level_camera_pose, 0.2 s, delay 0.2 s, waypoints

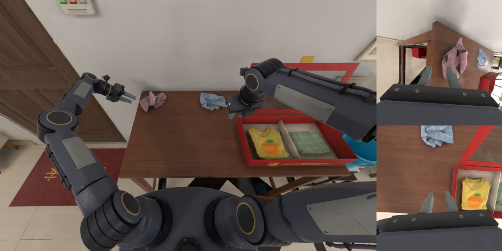R 189 429 359, 0 97 25, 99 -5 16, 30. L -339 596 617, 62 74 24, 76 -65 1, 38. Base. Head 0 54. Camera 651, 0 81 58, 100 0 0
R547607340500597525599495516030 L415649404562574524576435501038 B500500500 E500500

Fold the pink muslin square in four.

L416653404574562526564423501038 B500501500
